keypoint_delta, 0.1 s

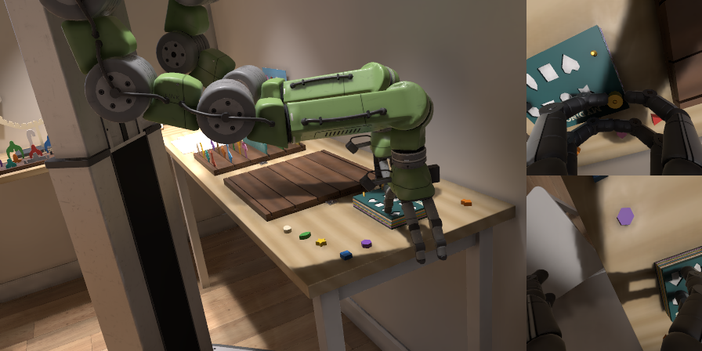R 218 454 816, 1 100 5, -5 -5 100, 126, tips 19 -94 133, 18 94 133, -18 94 134, -18 -94 134. L 237 449 1032, 8 100 0, 3 0 100, 18, tips 22 20 132, 18 -14 130, -18 -5 127, -18 6 126. Base. Camera 454, -5 34 94, 99 16 0

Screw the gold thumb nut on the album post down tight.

R498510505497492487499507488t500500500i500488507m500493505r500500500 L500501496506499473491499512t497476482i500531475m500522482r500477482 B500500500
